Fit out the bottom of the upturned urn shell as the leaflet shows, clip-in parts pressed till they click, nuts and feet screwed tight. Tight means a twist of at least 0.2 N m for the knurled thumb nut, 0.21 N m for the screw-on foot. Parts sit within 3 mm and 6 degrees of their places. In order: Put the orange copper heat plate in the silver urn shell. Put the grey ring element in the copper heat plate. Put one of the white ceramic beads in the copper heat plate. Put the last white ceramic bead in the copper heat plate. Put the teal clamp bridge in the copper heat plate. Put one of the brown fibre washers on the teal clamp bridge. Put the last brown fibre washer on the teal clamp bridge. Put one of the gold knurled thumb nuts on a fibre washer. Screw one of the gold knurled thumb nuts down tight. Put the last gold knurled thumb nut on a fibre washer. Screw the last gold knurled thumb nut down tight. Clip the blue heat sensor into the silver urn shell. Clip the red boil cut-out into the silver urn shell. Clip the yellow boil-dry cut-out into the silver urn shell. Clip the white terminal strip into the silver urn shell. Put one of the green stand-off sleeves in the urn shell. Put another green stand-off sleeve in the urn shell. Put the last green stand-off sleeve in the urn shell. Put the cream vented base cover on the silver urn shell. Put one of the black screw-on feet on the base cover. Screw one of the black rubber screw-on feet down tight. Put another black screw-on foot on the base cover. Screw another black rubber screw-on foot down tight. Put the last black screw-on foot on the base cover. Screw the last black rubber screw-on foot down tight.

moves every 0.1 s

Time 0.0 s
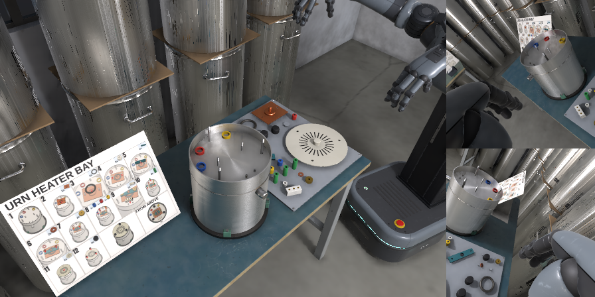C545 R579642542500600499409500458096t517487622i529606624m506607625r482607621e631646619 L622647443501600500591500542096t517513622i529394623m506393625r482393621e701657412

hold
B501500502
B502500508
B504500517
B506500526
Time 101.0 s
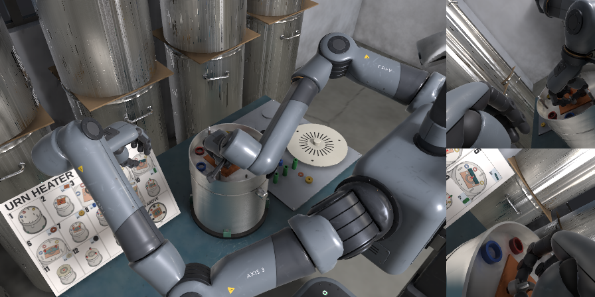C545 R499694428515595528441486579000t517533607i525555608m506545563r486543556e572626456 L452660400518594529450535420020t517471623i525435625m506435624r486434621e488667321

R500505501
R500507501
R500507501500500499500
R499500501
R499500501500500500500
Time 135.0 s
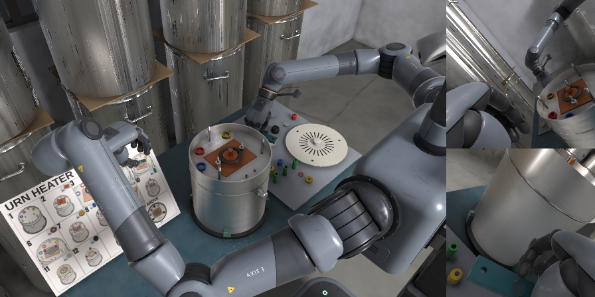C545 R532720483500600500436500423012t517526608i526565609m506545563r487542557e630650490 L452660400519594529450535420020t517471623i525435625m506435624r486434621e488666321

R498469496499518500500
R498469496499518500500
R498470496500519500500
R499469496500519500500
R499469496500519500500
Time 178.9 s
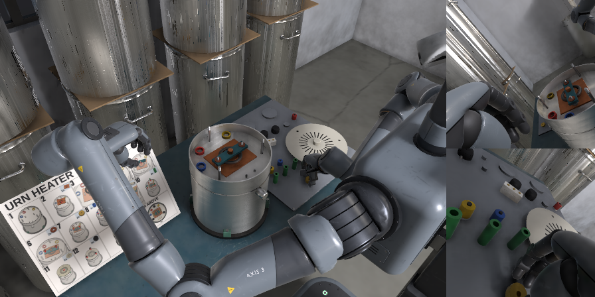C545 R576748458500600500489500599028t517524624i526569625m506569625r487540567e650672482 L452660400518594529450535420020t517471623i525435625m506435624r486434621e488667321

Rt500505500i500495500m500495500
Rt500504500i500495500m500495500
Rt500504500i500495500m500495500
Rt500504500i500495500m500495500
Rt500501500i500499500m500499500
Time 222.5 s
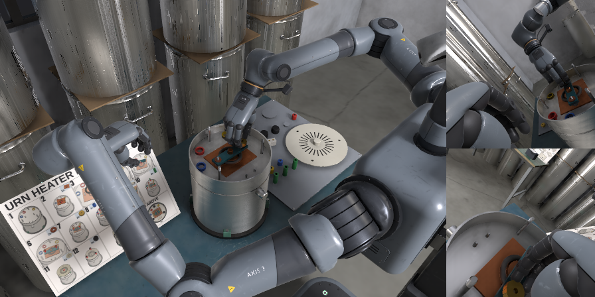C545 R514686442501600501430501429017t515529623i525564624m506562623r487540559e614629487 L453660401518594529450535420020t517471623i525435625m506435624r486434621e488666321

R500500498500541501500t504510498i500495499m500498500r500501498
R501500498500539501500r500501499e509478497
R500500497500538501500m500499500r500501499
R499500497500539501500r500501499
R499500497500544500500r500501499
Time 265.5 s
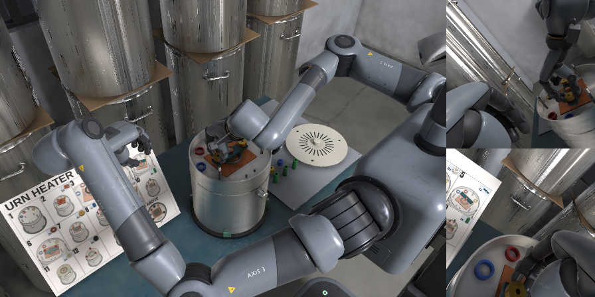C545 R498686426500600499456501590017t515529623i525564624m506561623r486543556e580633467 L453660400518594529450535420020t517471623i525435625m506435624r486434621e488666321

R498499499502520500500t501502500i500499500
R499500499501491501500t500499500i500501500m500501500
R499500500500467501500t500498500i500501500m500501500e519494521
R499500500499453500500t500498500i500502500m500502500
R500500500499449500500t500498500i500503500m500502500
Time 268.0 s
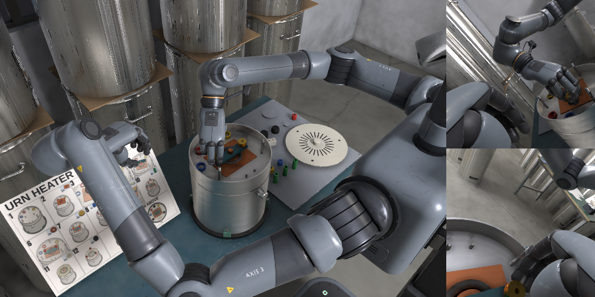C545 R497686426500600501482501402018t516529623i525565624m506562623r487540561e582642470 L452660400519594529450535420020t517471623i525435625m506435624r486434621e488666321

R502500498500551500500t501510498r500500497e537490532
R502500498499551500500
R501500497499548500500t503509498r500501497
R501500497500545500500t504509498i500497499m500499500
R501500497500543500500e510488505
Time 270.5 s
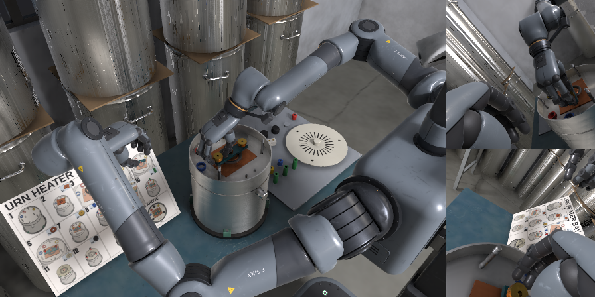C545 R498686425500600501414500449028t516524623i525569625m506568624r487541560e598629481 L452660400518594529450535420020t517471623i525435625m506435624r486434621e488666321

R499499499499459500500i500501500r500499504e489524496
R500500500500455499500r500500502e479537490
R501500500500450499500t501502500i500498500m500499501r500500504
R501500500499448499500i499492500m500494501r500500504
R500499499500449499500i499494500m500495500
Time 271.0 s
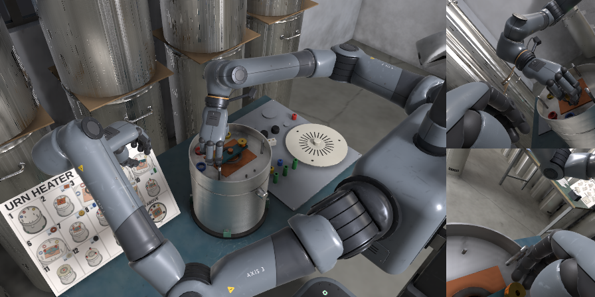C545 R498686426499600500486500401024t517525624i525565625m506566625r487540566e586642473 L452660401518594529450535420020t517471623i525435625m506435624r486434621e488667321

R501499498500465500500t500507499i500499499m500498499r500500501
R501500499500486499500t500512498i500499499m500498498r500500497
Rt500515497i500498499m500497498
Rm500497499r500500497
R501500497501501500500t501511497r500500497e502496502
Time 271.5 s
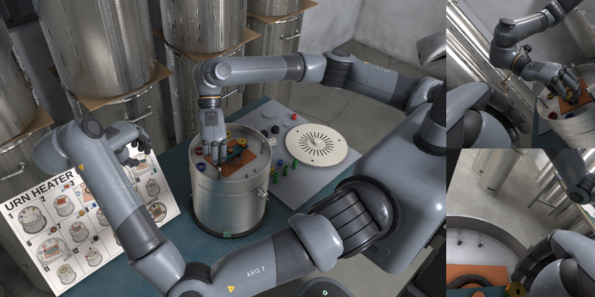C545 R498686426500600499508499400019t516528624i525564624m506562623r487540563e579643466 L452660401518594529450535420020t517471623i525435625m506435624r486434621e488667321

R500500497501519500500i500496499r500500497e513497515
R500500498501541499500
R502500498500550499500i500497499r500500497e536492532
R502500498500551500500t503510498
R501500497500549500500i500497499r500501497
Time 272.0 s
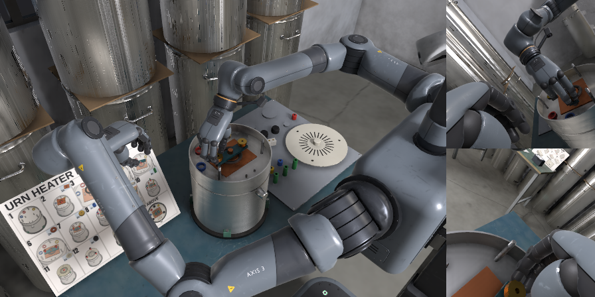C545 R497686426500600501435501424017t515529623i525564624m506561623r487541559e593638478 L452660401518594529450535420020t517471623i525435625m506435624r486434621e488667321

R501500497499545500500i500496499
R501500497499543501500r500501498e513489507
R501501497500544501500t505510498r500501499
R500501496500545500500r500501499
R500500496500549500500r500501499
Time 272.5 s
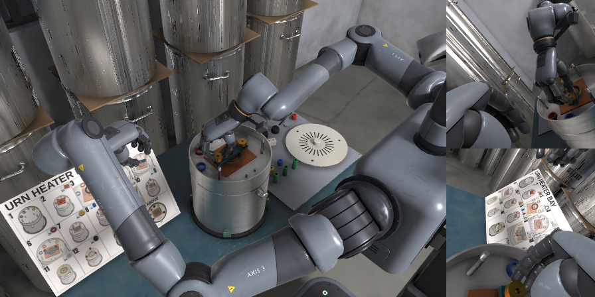C545 R498686426501600500400501497017t515529623i525564624m506561623r486542557e597633481 L453660401518594529450535420020t517471623i525435625m506435624r486434621e488666321

R499500497501553500500
R499500497501555501500t505509498
R498500497501555501500
R498500498501556501500e463499466
R498499498502555500500e465492462
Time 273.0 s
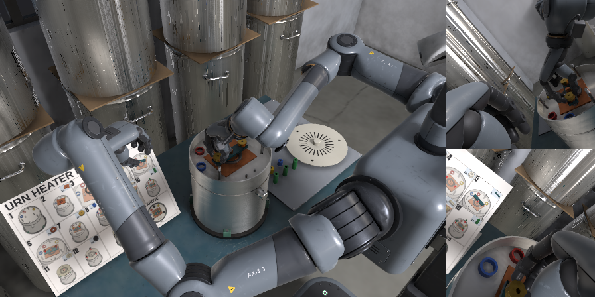C545 R498686426500600498447501584017t516529623i525564624m506562623r486543556e582633469 L453660400518594529450534420020t517471623i525435625m506435624r486434621e488666321

R498499498502537500500t502504499i500498500e476486470
R498499498502508501500t499500500i500499500
R498500500501480501500t499499500i500501500m500500499
R499500500500460500500t500498500i500501500m500501500
R500500500500451500500t500498500i500503500m500502500e531497531
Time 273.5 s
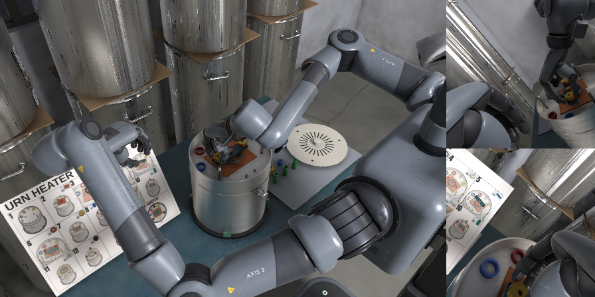C545 R498686425501600500430500572022t516527624i525566624m506564623r486543556e581629468 L452660400518594529450535420020t517471623i525435625m506435624r486434621e488667321

R500500499499448500500t500497500i500504500m500503500
R500500499499447500500t500497500i500502500m500503500e532503526
R501500500499448500500t500497500m500502500
R501499501499451501500m500502500r500499503e522499514
R500499501499455501500t501499500i500501500m500502501r500499505e514491507
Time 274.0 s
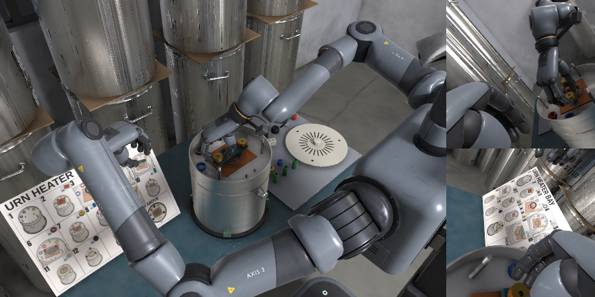C545 R498687425500600501401500483028t516523624i525568624m506568623r487542558e597629480 L452660400518594529450535420020t517471623i525435625m506435624r486434621e488667321

R500499500499458500500m500502501r500499505
R500499500499460500500r500499505
R500500500499460500500i500501500m500501500r500499505e492520498
R500500500500457499500m500501500r500499505e482538493
R500500500500451499500
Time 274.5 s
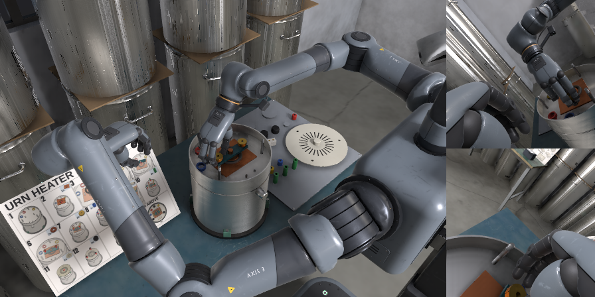C545 R498686425500600501444500417030t517523624i526570624m506570624r487540566e594637479 L452660400518594529450535420020t517471623i525435625m506435624r486434621e488666321

R501500500500448499500t500506500i500495500m500495500
R501500499500447500500t500512500i499489500m500489500
R501499498499459499500i499489500m500489500
R501499498500480499500t500502499i500502500m500502500
Rt501506497i500503499m500505499r500500497
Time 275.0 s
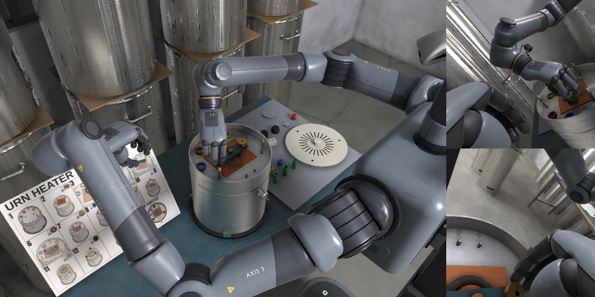C545 R498686425499600499508499400021t517526624i525564625m506563624r487540567e579643467 L452660401518594529450535420020t517471623i525435625m506435624r486434621e488666321

Rt501510496i500501498m500503498
Rt501510497r500500497
R500499498501512499500t501512497i500496499m500496499r500500497
R500499497501535499500t501511498r500500497e524496525
R501500498500549500500r500500497
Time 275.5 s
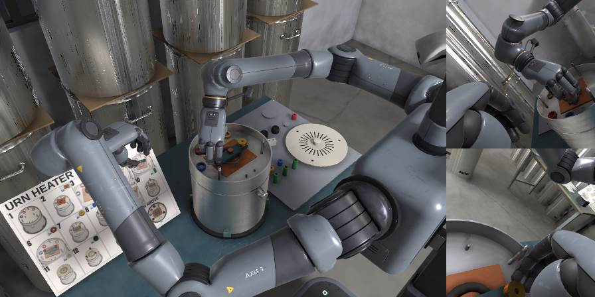C545 R497687426500600501474501403018t516528623i525564624m506562623r487540561e584642471 L452660401519594529450535420020t517471623i525435625m506435624r486434621e488666321

R502499498500551500500i500498500r500500497
R502500497500550500500
R501500496499547500500i500497499r500501497e521477513
R501500496499543500500t504509498e515482508
R501500496500543500500e506494503
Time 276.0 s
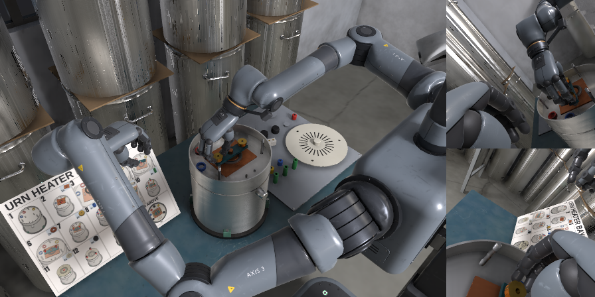C545 R498686426501600500409501458017t515529623i525564624m506562623r487541557e598633481 L452660401518594529450535420020t517471623i525435625m506435624r486434621e488666321

R500500496500545500500r500501499
R500500496501548501500
R500500496501552501500t505510498r500501499
R499500497501554501500t505509498
R498500497501555501500e465495472
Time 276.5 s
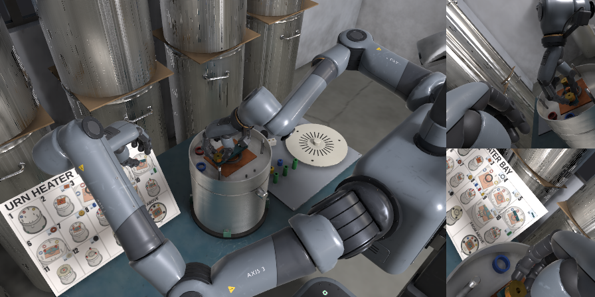C545 R498686426501600499413501550017t516530623i525565624m506562623r486542556e591634477 L453660401518594529450534420020t517471623i525435625m506435624r486434621e488667321

R498500497501556501500
R498499498501556500500e464499464
R498499498502545500500t503505499i500498500e471490466
R498499498502517501500t500501500i500499500
R498499499501488501500t500499500i500501500m500500499
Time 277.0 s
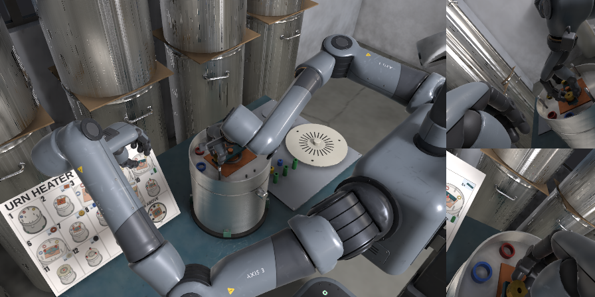C545 R498687425500600500461501592019t516529623i525566624m506563623r486543556e576631463 L452660400518594529450535420020t517471623i525435625m506435624r486434621e488666321

R498500500500466500500t500498500m500501500e519494521
R499500500500453500500t500498500i500502500m500501500
R500500499500448500500t500497500i500503500m500502500e533499531
R501500499499447500500i500502500m500502500
R501500500499447501500t500498500i500499500e531502523
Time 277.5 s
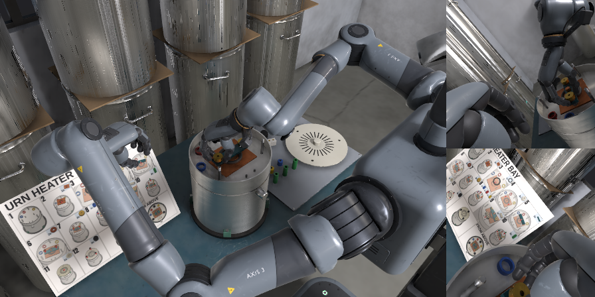C545 R498687425501600500403501525026t516525623i525568624m506566623r486543556e591630476 L452660400518594529450535420020t517471623i525435625m506435624r486434621e488666321

R500499501499450501500i500499500
R500499501499454500500t500498500m500501500r500499503e515493508
R500499500499457500500i500502500m500502501r500499505
R500499500499459501500t501499500m500503501r500499505
R500499500499460500500m500502501r500499505
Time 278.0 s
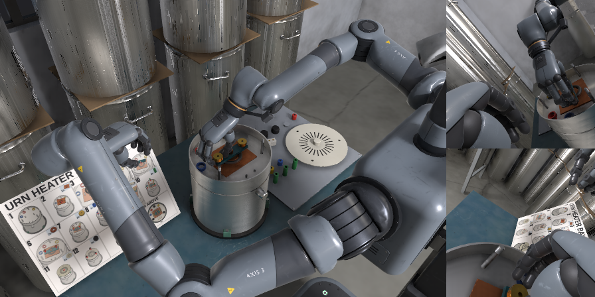C545 R498687425500600500417500444029t516524623i526569624m506569624r487541561e598629480 L452660400518594529450535420020t517471623i525435625m506435624r486434621e488667321

R500499500500458500500r500499504e484533494
R500500500500453500500r500499504
R501501500500449499500t500501500i500498500m500497500r500500504
R500499499500447499500i499492500m500491500
R500499499500454499500i499490500m500489500r500500501
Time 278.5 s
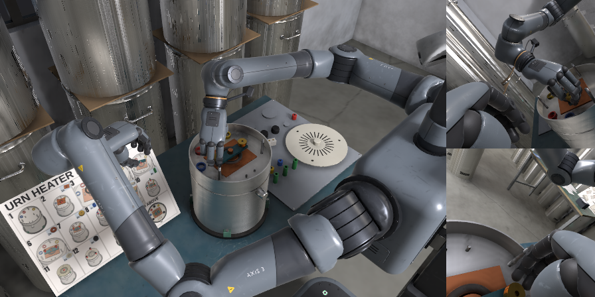C545 R498686425499600500493500400024t517524624i525565624m506564625r487541567e584642472 L452660400518594529450535420020t517471623i525435625m506435624r486434621e488666321

R501499499500474499500t500502500i500500501m500500499
R502499499500491499500t500507499i500503500m500502499r500500499
R502500500t501511498i500502499m500502499r500500497
Rt501513497
R500500499501506499500t501513497i500497499m500496499r500500497
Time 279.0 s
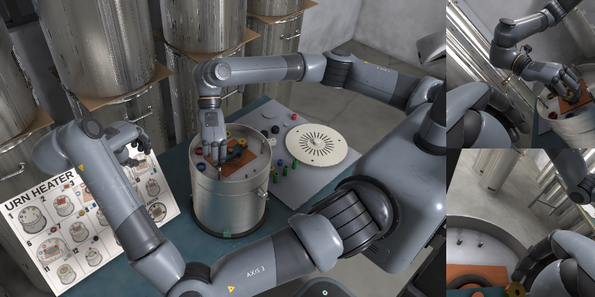C545 R498687426500600499507499400020t517527623i525564624m506563623r487540564e579642466 L452660401518594529450535420020t517471623i525435625m506435624r486434621e488666321

R500500498501526499500r500500497e519498520
R501500497501545500500r500500497
R502500498500551500500r500500497
R503500498499550500500t504509498r500500497
R502500497499548500500t505509498i500497499e524478516
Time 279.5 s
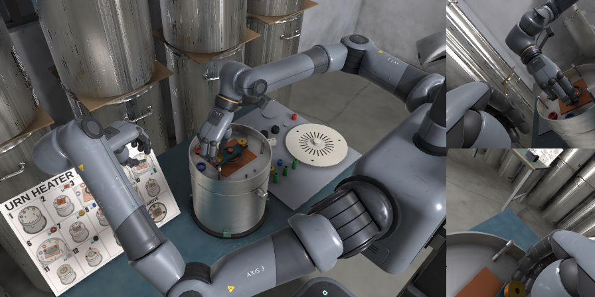C545 R497687426500600501432501427017t514529623i525564624m506561623r487541560e594639479 L452660401518594529450535420020t517471623i525435625m506435624r486434621e488667321

R501500496500544500500m500499500r500501497
R501500496500543500500e508490504
R501500496500545501500e502499501
R501500496500546501500r500501499
R500500496500549501500
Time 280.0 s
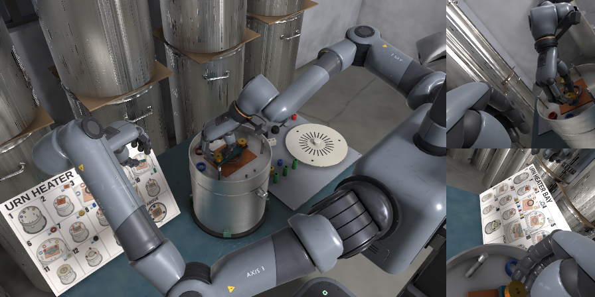C545 R498686426501600500400501503017t515529623i525564624m506561623r487542557e597633481 L452660401518594529450535420020t517471623i525435625m506435624r486434621e488667321

R499500496501553500500m500498499r500501499
R499500496501555500500
R498500497501555501500e464496469
R498499497501556501500
R498499498502553500500t504507499i500497500e466493462
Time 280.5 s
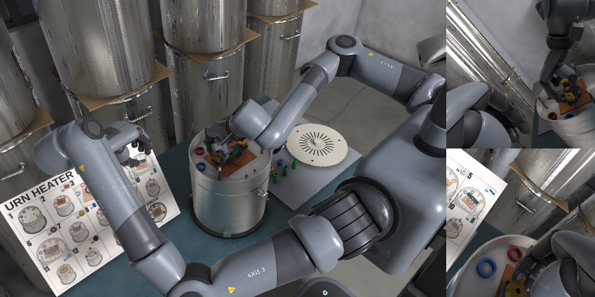C545 R498687426500600499451501587017t515529623i525564624m506561623r486543556e581633468 L453660400518594529450534420020t517471623i525435625m506435624r486434621e488667321

R498499498502528500500t501503500i500499500m500499500e482487477
R498499499501499501500t500499500i500501500m500500499
R499500500500473501500m500500499
R499500500500456500500t500498500i500502500m500501500e526496528
R500500500500449500500t500498500i500502500m500502500
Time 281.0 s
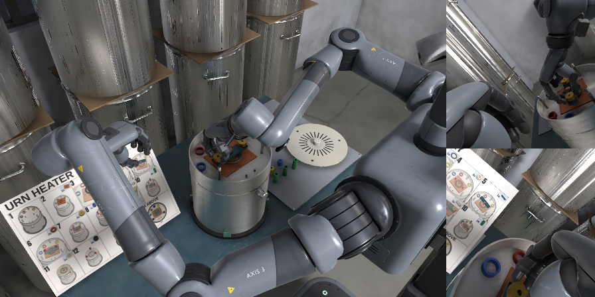C545 R498687426501600500426500567022t515527623i525566624m506563623r486543556e582629469 L452660400518594529450535420020t517471623i525435625m506435624r486434621e488666321

R500500499499448500500t500498500e534499529
R500500499499448500500i500500499
R500500500499448501500i500499500
R501499500499451501500e521497513
R501499501499456500500m500501500r500500501e511490505
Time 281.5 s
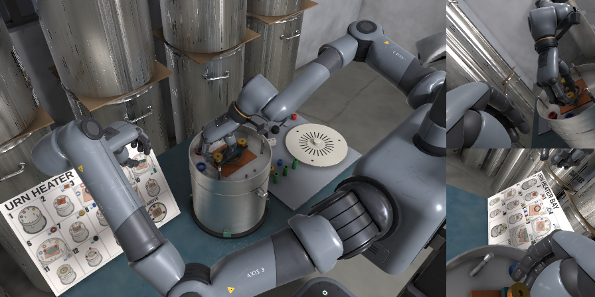C545 R498687425500600501403500478024t515525623i525566624m506565623r486543556e597629480 L452660400518594529450535420020t517471623i525435625m506435624r486434621e488667321

R500499500499459500500i500501500m500502500r500499502
R499499500499460500500t501499500i500502500m500504501r500499505
R499499499499459500500r500499505e490526497
R500500500499455499500r500499504e480540491
R501500500500451499500i500501501m500500501r500499506
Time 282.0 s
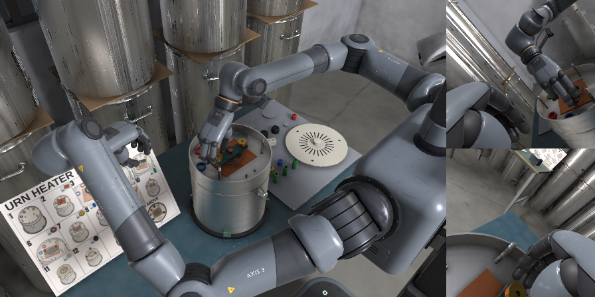C545 R498687426500600500449500414028t516524623i525568624m506569624r487541562e593638479 L452660400518594529450535420020t517471623i525435625m506435624r486434621e488666321

R501500499500448499500i500495501m500494501r500499505
R500499498500448499500i499490500m500489500
R501499498499465499500t501503500i500500499m500499499
R501499499500486499500t501500501i500498500m500498500
Rm500499500
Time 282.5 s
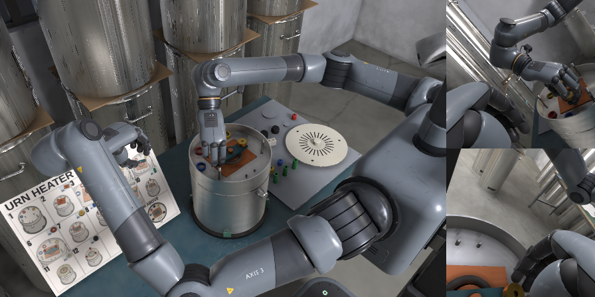C545 R498686425500600500508500400024t517524624i525564625m506563625r487540566e579643466 L452660400518594529450535420020t517471623i525435625m506435624r486434621e488667321

Rt500504500i500495500m500495500
R501500500500502500500t500508498i500494499m500495498r500500497
R500501500500519500500t501512497i499493498m500493498e514497516
R500501500501541499500m500495498r500500497
R501500501500550500500i499494498m500496499r500500497
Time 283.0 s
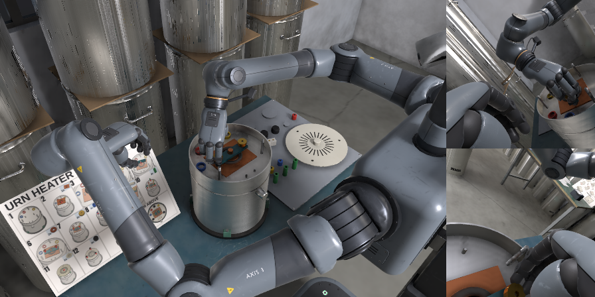C545 R498686425500600501468501405017t516526623i525561625m506557624r487540563e585641473 L452660400519594529450535420020t517471623i525435625m506435624r486434621e488667321

R501501501500551501500r500500497
R501501500500548500500i499493498
R501501500499544500500r500500497e519478511
R501501500500542500500e513486507
R502501499500543500500
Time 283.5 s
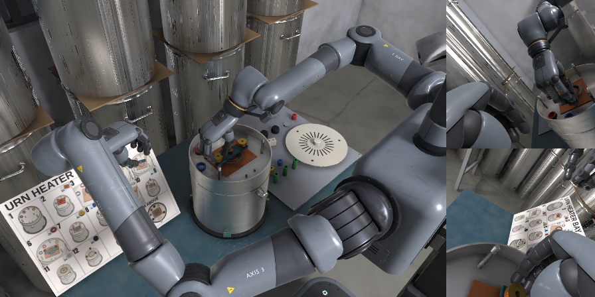C545 R497686426501600500407500463017t515526623i525561625m506558624r487540559e598633481 L452660400519594529450535420020t517471623i525435625m506435624r486434621e488666321

R502501499501546500500t504510498r500501498
R501502499501549500500
R501502499501552500500
R501501499501554500500t505509498m500494497r500501499
R501501499501555500500
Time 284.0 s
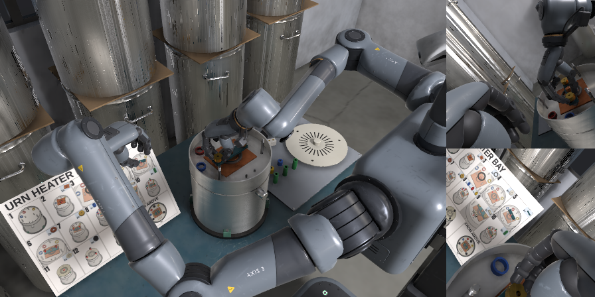C545 R497686426500600499417501555017t515527623i525561625m506559624r487542557e589633476 L452660401518594529450535420020t517471623i525435625m506435624r486434621e488666321

R501501499502555500500e464500467
R501500498502555499500r500501499e464493461
R501499498502537499500t503505499i500497499m500497499e476489471
R501500499501508499500t498500500i500501500m500499500r500499500
R502500499500482499500t497498500i500502500m500499499r500499501e510494511
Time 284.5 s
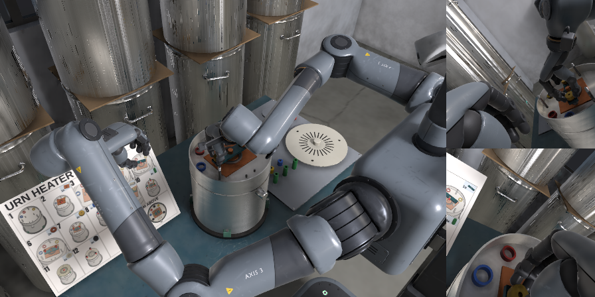C545 R497687426500600499459500591019t516526623i525561624m506562625r487542556e577631463 L452660400519594529450535420020t517471623i525435625m506435624r486434621e488666321

R503500500500464499500t498498500i500503500m500499499
R502500499500455500500t499497500i500503500m500500499e528496528
R501500499500452500500t500496500i500503500m500502500
R500500499500452500500t501497500i501507500m500509500r500499504
R500500499500452500500t501499500i501507500m500509500r500499505e527501520
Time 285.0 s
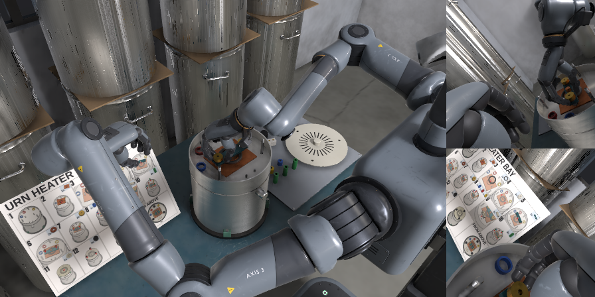C545 R498687425501600500404501529029t515522623i525568625m506567624r487541559e591630476 L452660400518594529450535420020t517471623i525435625m506435624r486434621e488667321

R500499500500452500500t501501501i500505500m500508500r500498506
R500499501499453500500i500499500m500501500r500499507
R500499501499454500500t501507500i499492500m500492500r500500505
R499499501499457501500t501512500i499488500m500488500
R499498500499465501500t501512500i499490500m500488500
